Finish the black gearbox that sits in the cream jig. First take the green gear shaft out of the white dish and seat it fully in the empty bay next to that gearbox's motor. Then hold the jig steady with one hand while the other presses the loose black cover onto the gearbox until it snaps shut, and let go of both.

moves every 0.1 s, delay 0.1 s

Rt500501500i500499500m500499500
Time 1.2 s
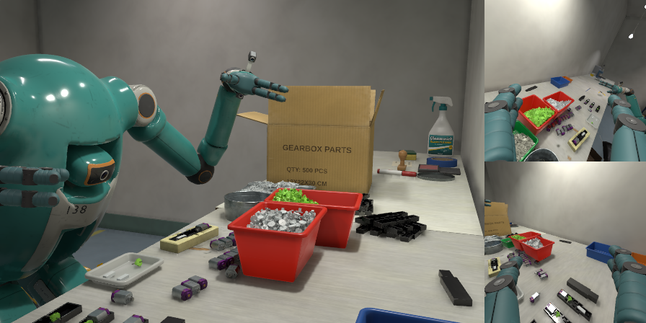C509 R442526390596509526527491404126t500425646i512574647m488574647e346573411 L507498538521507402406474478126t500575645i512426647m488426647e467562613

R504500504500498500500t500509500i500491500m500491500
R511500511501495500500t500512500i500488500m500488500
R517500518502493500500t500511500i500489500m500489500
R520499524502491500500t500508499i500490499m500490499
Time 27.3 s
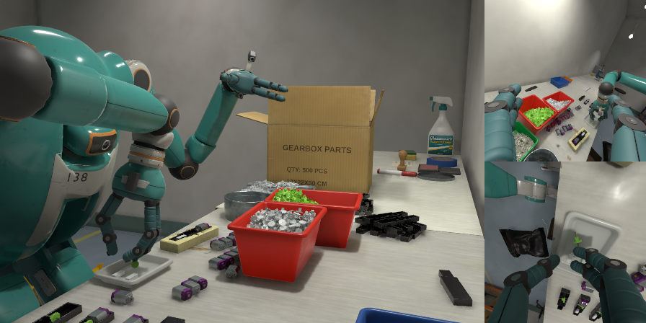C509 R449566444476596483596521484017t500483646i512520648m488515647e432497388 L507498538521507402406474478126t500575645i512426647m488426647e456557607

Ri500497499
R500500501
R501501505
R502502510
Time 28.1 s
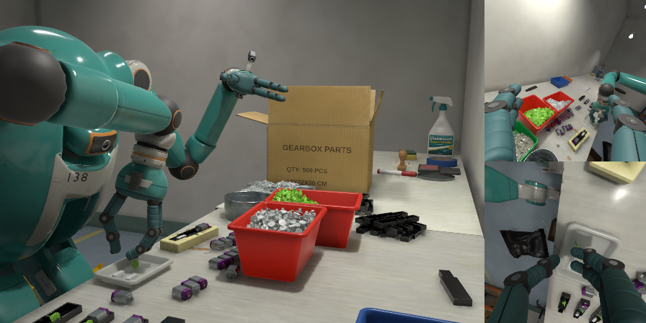C509 R449567448476596483596522484015t500483646i512516647m488515647e436498391 L507498538521507402406474478126t500575645i512426647m488426647e456557607

R500504502
hold
R500500500
hold
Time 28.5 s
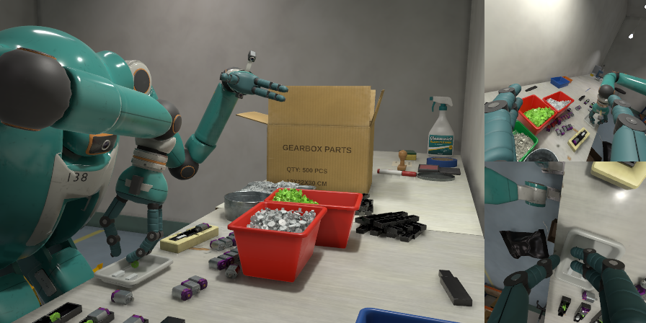C509 R449569450476596483596522484015t500483646i512516647m488515647e437500391 L507498538521507402406474478126t500575645i512426647m488426647e456557607

hold
R500500499
R500501498
R500501497
R500500497
R501500497
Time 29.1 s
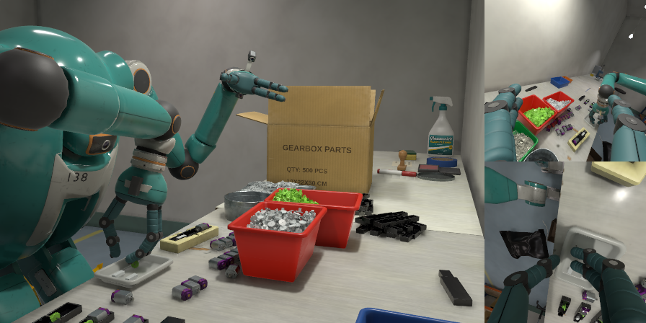C509 R449569449476596483596522484015t500483646i512516647m488515647e436500391 L507498538521507402406474478126t500575645i512426647m488426647e456557607

R501500496
R501500496
R500500496
R500500496
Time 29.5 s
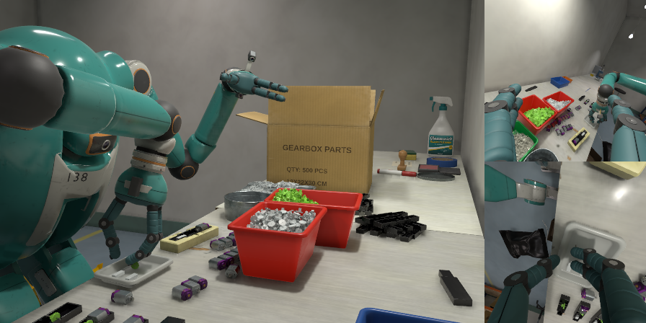C509 R449569447476596483596522484015t500483646i512516647m488515647e435499390 L507498538521507402406474478126t500575645i512426647m488426647e456557607

R501500497
R501500498
hold
R500498500
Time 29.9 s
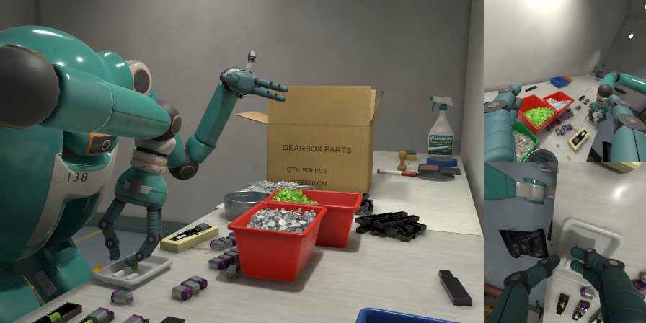C509 R449569446476596483596522484015t500483646i512516647m488515647e434499389 L507498538521507402406474478126t500575645i512426647m488426647e456557607

R500496500
R500495499
R500494497
R498495491e493491494
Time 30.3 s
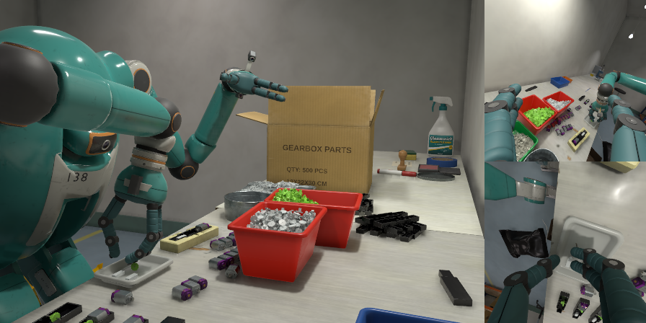C509 R449568446476596483596522484015t500483646i512516647m488515647e434498389 L507498538521507402406474478126t500575645i512426647m488426647e456557607

R496497486
R497499490
hold
hold
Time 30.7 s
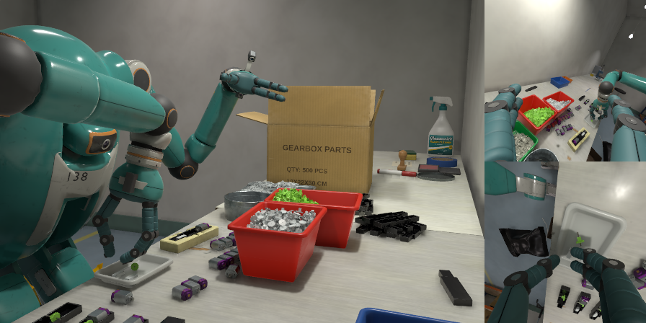C509 R448566441476596483596521484015t500483646i512516647m488515647e430496386 L507498538521507402406474478126t500575645i512426647m488426647e456557607

R498502500501508502500
R495505499502516504500
R496507500503519505500
R498507501503518505500
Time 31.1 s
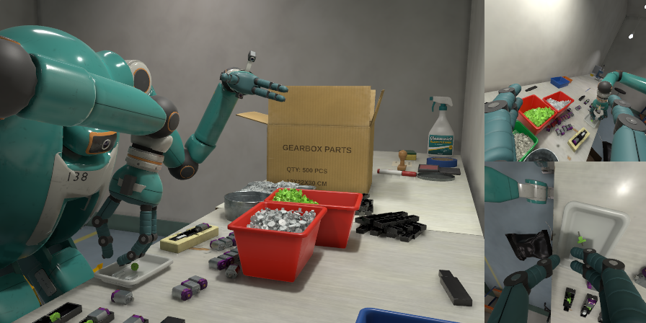C509 R447567441471595488593525473015t500483646i512516647m488515647e429496385 L507498538521507402406474478126t500575645i512426647m488426647e456557607

R502505501503516504500
R504503500502514502500
R505501499501509501500
R505501499
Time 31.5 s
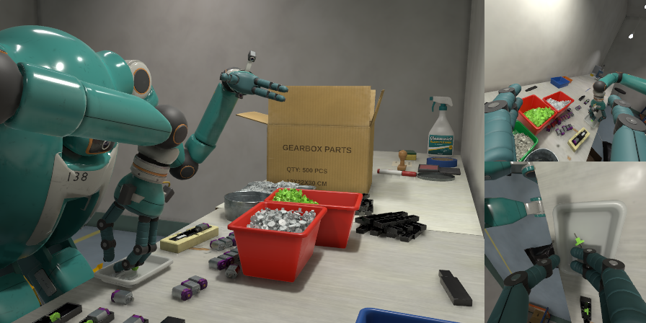C509 R447569442465594500582531453015t500483646i512516647m488515647e426499383 L507498538521507402406474478126t500575645i512426647m488426647e456557607

R506501500
R506501500500499499500
R505500500498496498500
R505500501497492497500
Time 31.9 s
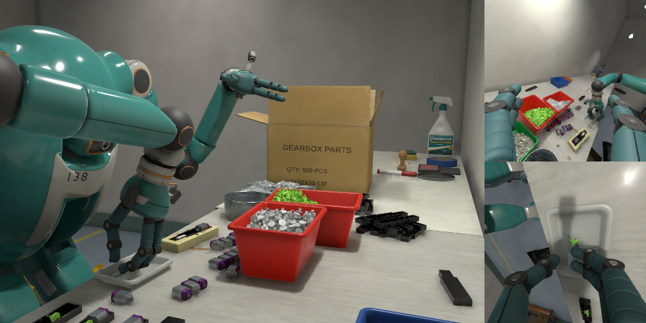C509 R450570442464593501581532451015t500483646i512516647m488515647e426499384 L507498538521507402406474478126t500575645i512426647m488426647e456557607

R505501502497489496500
R505501502496489495500
R504500502496489494500
R503500502496488494500
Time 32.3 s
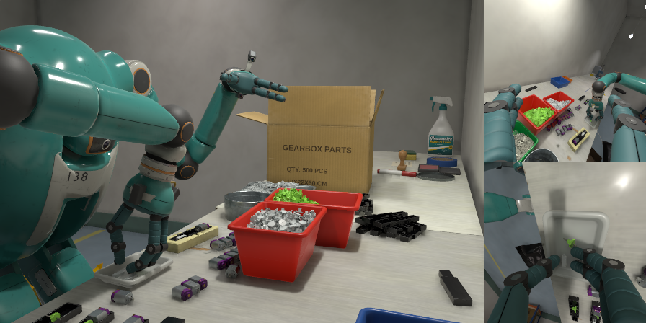C509 R452570442470595492589524461015t500483646i512516647m488515647e430499386 L507498538521507402406474478126t500575645i512426647m488426647e456557607

R503501502496489494500
R502501503497491494500
R502500502
R501500500499498498500
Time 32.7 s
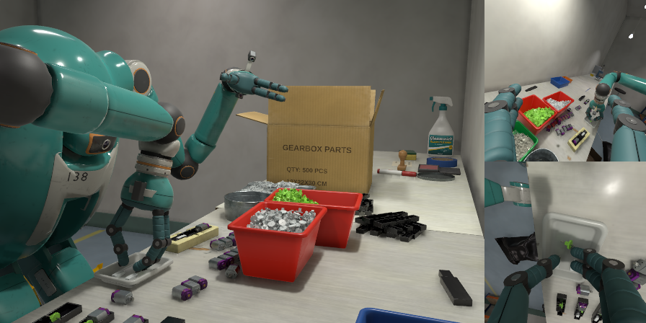C509 R454570443481597482596514475015t500483646i512516647m488515647e433499388 L507498538521507402406474478126t500575645i512426647m488426647e456557607

R499497500498497496500e501494500
R498495500496496492500
R500495501496496491500
R502496504497496493500
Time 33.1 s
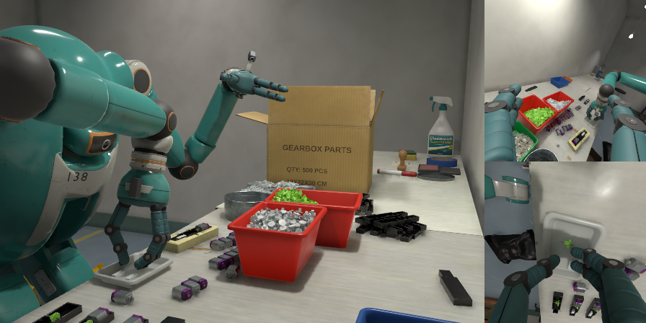C509 R454569443489597478598507479015t500483646i512516647m488515647e433497388 L507498538521507402406474478126t500575645i512426647m488426647e456557607

R503496505498496494500
R503496506498496494500
R503497506498496493500
R503497506498496494500
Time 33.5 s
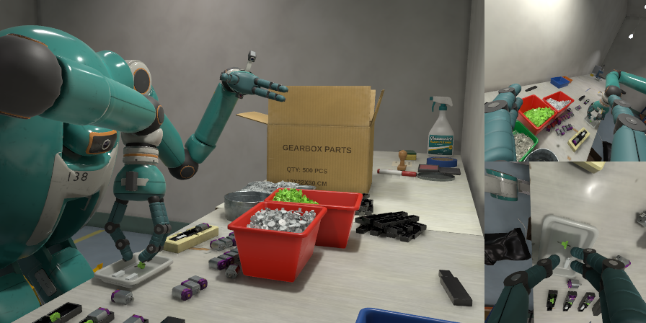C509 R455567445500597474599496485015t500483646i512516647m488515647e435496390 L507498538521507402406474478126t500575645i512426647m488426647e456557607

R502498503498498496500
hold
hold
R499505500500501500500
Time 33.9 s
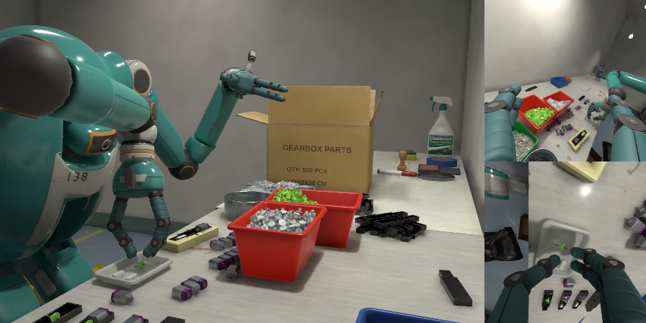C509 R456566446507596472599489489015t500483646i512516647m488515647e437496391 L507498538521507402406474478126t500575645i512426647m488426647e456557607

R499510500500502501500
R499511500500502501500
R499510499500502500500
R499509499
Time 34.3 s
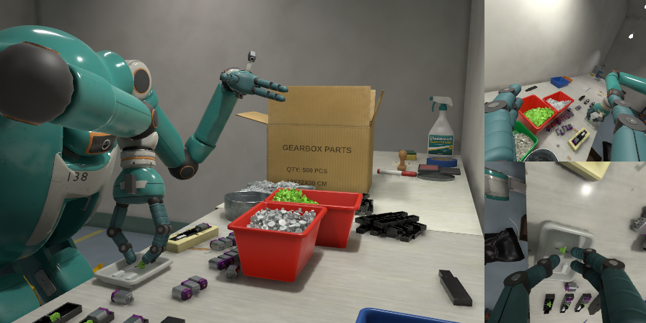C509 R456570446506596471599490487015t500483646i512516647m488515647e437498392 L507498538521507402406474478126t500575645i512426647m488426647e456557607

R500507500500501500500
R500505500
Ri500499500
hold
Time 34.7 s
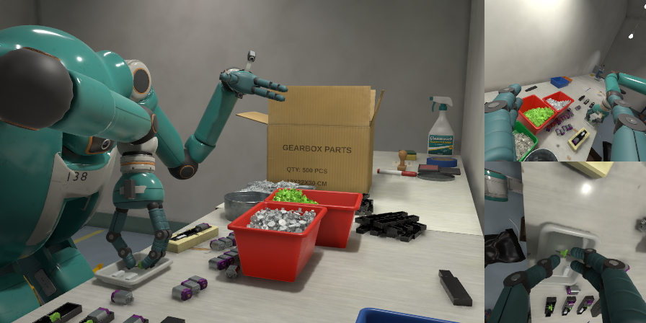C509 R455571446506596471598490485015t500484645i512516647m488515647e437500392 L507498538521507402406474478126t500575645i512426647m488426647e456557607

hold
R500502500
R500500500t500499501
Ri500498500
R501500501
R501501501i500499500
R500502501t500498500i500501500
